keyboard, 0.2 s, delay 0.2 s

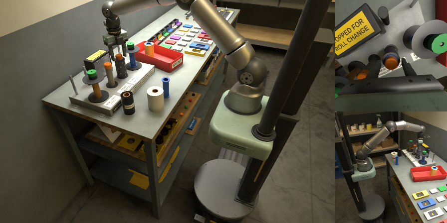R -258 521 1013, 0 100 0, 76 0 65, 58. Base. Camera 1546, -1 67 74, 100 1 0

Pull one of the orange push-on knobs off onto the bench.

> r2 x34
